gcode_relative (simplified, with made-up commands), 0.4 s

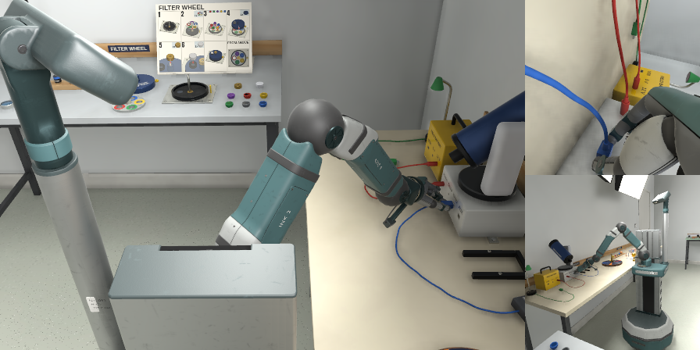R 455 -526 48, -4 -84 -54, 100 -4 -1, 5, tips 15 31 124, 16 58 125, 7 44 64. Base. Camera -543 -100 843, 82 4 -57, 2 -100 -3

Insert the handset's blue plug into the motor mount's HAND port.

G91 G1 X-2.8 Y-11.2 Z0.0 A0.1 B0.0 C-0.7 S0.0
M100 (thumb) 1.6 11.8 -8.1
M100 (index) 3.5 -11.9 -9.2
M100 (middle) 0.1 1.1 -0.6
M100 (base) 0.1 0.0 0.1
